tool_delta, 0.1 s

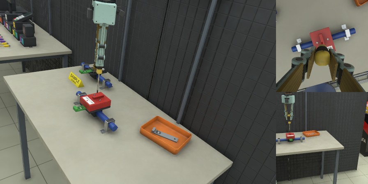R -114 357 925, 0 100 0, 26 0 -97, 32. Base. Camera 651, 7 47 88, 99 -16 0

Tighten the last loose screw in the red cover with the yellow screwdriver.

R497495500500500458491 B500500500
